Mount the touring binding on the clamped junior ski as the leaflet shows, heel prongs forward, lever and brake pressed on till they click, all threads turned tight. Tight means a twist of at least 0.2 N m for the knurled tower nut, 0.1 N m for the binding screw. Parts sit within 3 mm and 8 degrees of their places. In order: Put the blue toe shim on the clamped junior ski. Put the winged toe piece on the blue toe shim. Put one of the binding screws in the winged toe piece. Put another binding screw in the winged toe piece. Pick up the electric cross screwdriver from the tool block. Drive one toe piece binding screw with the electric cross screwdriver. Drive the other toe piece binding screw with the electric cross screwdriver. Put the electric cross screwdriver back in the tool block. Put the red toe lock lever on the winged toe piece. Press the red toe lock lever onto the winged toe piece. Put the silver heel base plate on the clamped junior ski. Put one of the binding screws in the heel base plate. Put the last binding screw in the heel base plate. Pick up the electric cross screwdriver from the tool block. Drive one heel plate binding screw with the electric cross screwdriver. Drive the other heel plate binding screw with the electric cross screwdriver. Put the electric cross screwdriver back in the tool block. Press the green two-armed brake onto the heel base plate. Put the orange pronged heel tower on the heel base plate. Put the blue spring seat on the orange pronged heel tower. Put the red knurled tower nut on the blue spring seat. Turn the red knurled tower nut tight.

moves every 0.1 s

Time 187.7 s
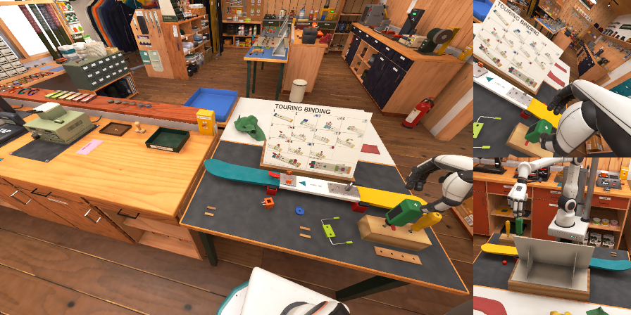C545 R635610319501600500530499595055t522529676i533604677m509605677r486557593l470556584e536533240

R507509494499497501500l500500501
R503503498
Ri500501500
hold
hold
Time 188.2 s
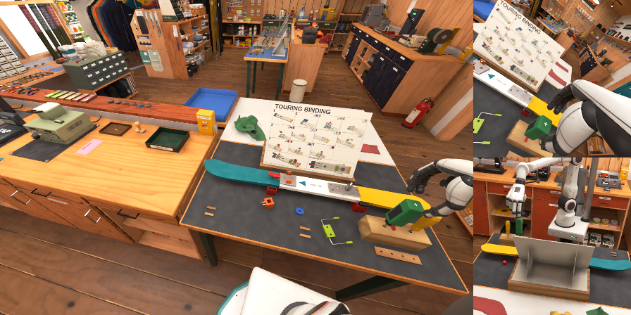C545 R636612318501600500528500596062t521525677i534608678m509608678r486557594l470556585e539533241

hold
R499500500
hold
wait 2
R500514499
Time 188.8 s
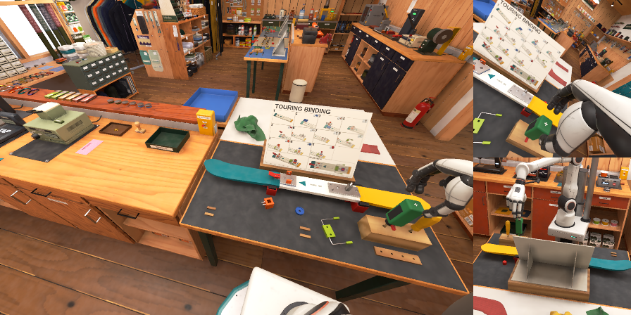C545 R636612318501600500528500596062t521525677i534608678m509608678r486557594l470556585e539533241

R500529499
R500536500
R500536500
R500528499
